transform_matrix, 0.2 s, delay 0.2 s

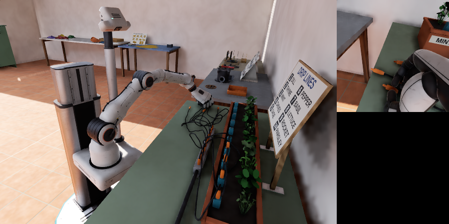R 145 847 799, -8 41 -91, 98 20 0, 0, tips 24 51 155, 26 83 157, 9 62 106, -15 57 94, -31 56 85. Base. Camera 882 -432 1420, -60 68 -43, 74 67 3
matrix: -0.187 0.979 -0.081 0.145 0.889 0.204 0.409 0.847 0.417 0.004 -0.909 0.799; gripper: 0.000; thumb: 0.024 0.051 0.155; index: 0.026 0.083 0.157; middle: 0.009 0.062 0.106; ring: -0.015 0.057 0.094; little: -0.031 0.056 0.085
base: 0.000 0.000 0.000

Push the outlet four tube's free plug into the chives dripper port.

matrix: -0.184 0.979 -0.085 0.145 0.890 0.203 0.409 0.846 0.417 0.000 -0.909 0.796; thumb: 0.025 0.055 0.153; index: 0.027 0.076 0.154; middle: 0.009 0.062 0.104; ring: -0.015 0.057 0.093; little: -0.030 0.056 0.084
